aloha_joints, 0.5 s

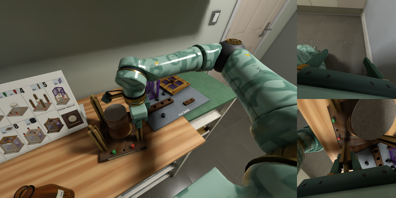R joints 101 35 -93 121 -122 106 -28, 391 -112 985, 0 0 -100, 99 -16 0, 26. L joints -5 25 -55 39 70 -63 17, -97 336 468, -71 -1 -71, 12 98 -13, 110. Torso joints 312. Base. Head -27 44. Camera 149 -37 1351, 64 -32 -70, -45 -89 0
[-0.085, 0.440, -0.955, 0.688, 1.221, -1.108, 0.293, 1.00, 1.768, 0.614, -1.627, 2.113, -2.124, 1.846, -0.497, 0.23, 0.312, 0.000, 0.000, 0.000, -0.465, 0.773]

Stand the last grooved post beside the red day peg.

[-0.086, 0.442, -0.955, 0.693, 1.222, -1.111, 0.296, 1.00, 1.750, 0.614, -1.639, 2.111, -2.139, 1.832, -0.492, 0.00, 0.312, 0.000, 0.000, 0.000, -0.464, 0.772]
